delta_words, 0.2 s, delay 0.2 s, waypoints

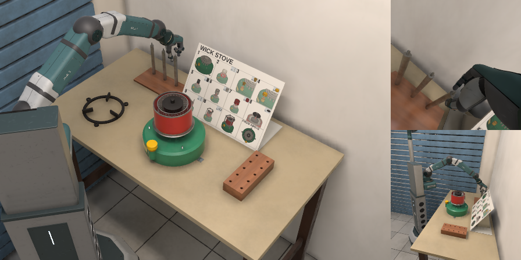R -88 1252 1735, 3 100 3, 63 -4 78, 15, tips 15 25 125, 15 68 126, 7 43 74. Base. Camera 1427, 0 70 71, 100 0 0

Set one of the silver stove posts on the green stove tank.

R down 7 away 1 tipaway 0 open 1t500499500i501500500m499500499 B500500500
